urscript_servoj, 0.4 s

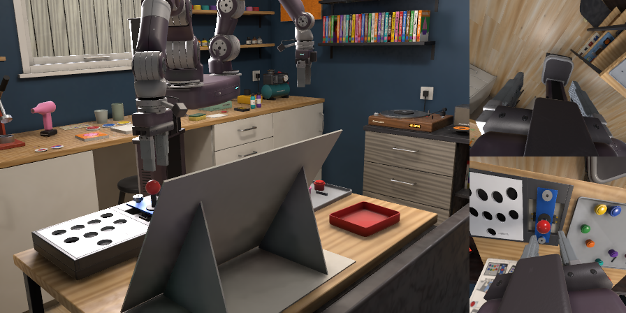R joints 73 38 28 71 0 42 114, 200 -638 982, 0 -1 -100, 11 99 -1, 42. L joints 0 11 14 118 0 36 0, 379 190 1087, 0 0 -100, 0 -100 0, 94. Torso joints 800. Base. Camera 736 -1547 1263, -34 91 -25, 94 34 -3
servoj([1.2689, 0.6613, 0.4943, 1.2379, -0.0012, 0.7356, 1.9820]) # right
rq_move(142) # right
servoj([0.0072, 0.1987, 0.2405, 2.0671, -0.0019, 0.6363, -0.0057]) # left
rq_move(0) # left
set_torso([0.800])
set_base([0.000, 0.000, 0.0000])

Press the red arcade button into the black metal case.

servoj([1.0583, 0.5067, 0.5113, 1.4564, -0.0026, 0.6615, 2.1517]) # right
rq_move(134) # right
servoj([0.0057, 0.1781, 0.2609, 2.0508, -0.0015, 0.6525, -0.0046]) # left
set_torso([0.796])
set_base([0.000, 0.000, -0.0001])
